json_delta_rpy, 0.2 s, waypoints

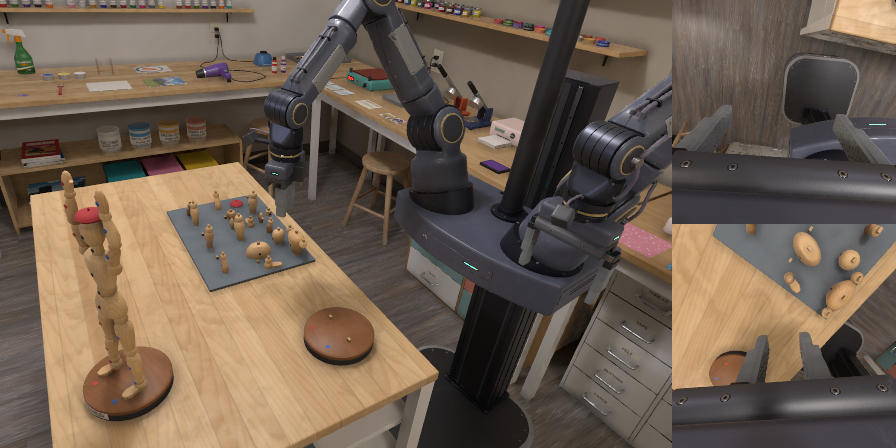R 451 -263 200, 0 0 -100, -82 -57 0, 33. L 240 255 265, 0 0 -100, 0 -100 0, 110. Base. Camera 923 499 707, -54 -66 -52, -80 60 7

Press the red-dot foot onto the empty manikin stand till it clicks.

{"right": {"position": {"x": 5.4, "y": -16.7, "z": -18.7}, "rotation": {"roll": 0.0, "pitch": 0.1, "yaw": 9.0}}, "left": {"position": {"x": -0.1, "y": 0.3, "z": -0.1}}, "base": {"forward": 0.0, "left": 0.2, "turn_left": 0.0}}
